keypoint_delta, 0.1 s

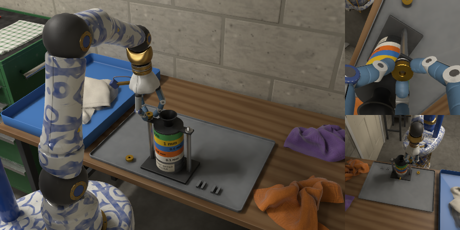R -96 711 1009, 6 100 -3, 46 0 89, 23, tips 0 -19 146, 16 10 146, -17 10 147. Base. Camera 912, -2 58 81, 100 3 0

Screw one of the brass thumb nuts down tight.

R500500501507500512493500485t500504498i494498497m506496497 B500500500
